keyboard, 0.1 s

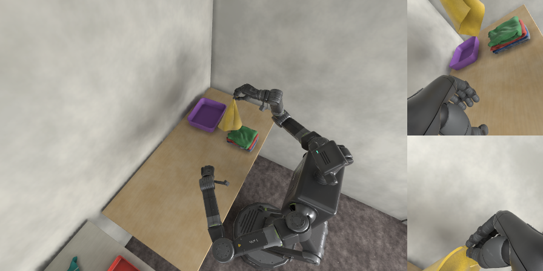R 189 850 915, -56 77 32, -67 -64 37, 0, tips 16 40 125, 23 53 126, 4 53 127, -13 47 122, -28 49 109. L 43 1181 575, 1 99 14, -7 14 -99, 41, tips 15 -19 124, 21 -75 125, 4 -74 125, -12 -75 122, -28 -77 109. Base. Camera 1383, 0 80 60, 100 0 0

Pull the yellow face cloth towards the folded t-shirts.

R> w1 B 0 10 0.0
